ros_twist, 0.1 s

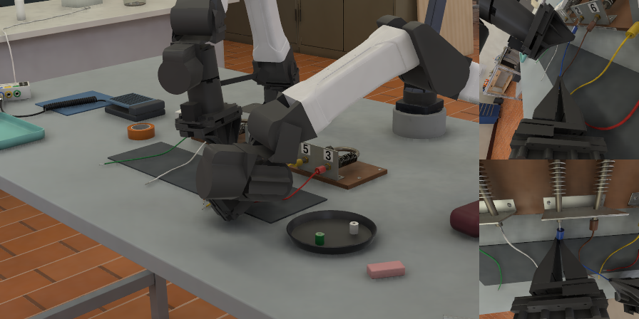R 354 -160 845, -6 10 -99, -7 99 10, 4. L 451 -61 872, -32 -90 -32, -38 42 -82, 1. Camera 1302 758 1293, -68 -65 -33, -68 73 -4

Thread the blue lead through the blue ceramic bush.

right_twist: {linear: {x: 0.000, y: 0.000, z: 0.000}, angular: {x: 0.00, y: 0.00, z: 0.05}}
right_gripper: {position: 0.004}
left_twist: {linear: {x: 0.002, y: -0.004, z: -0.003}, angular: {x: 0.00, y: 0.00, z: 0.00}}
left_gripper: {position: 0.000}
